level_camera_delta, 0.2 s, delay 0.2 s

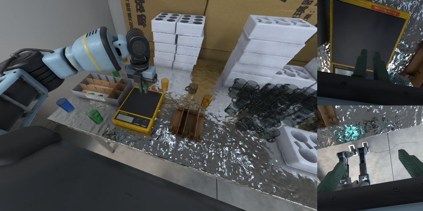R 303 150 28, 0 100 0, 95 0 -31, 110. L -71 354 375, -1 100 1, 96 1 -29, 14. Base. Head 18 52. Camera 473, 0 79 62, 100 0 0

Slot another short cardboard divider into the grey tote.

R500500500 L590500454500502499500 B500500500
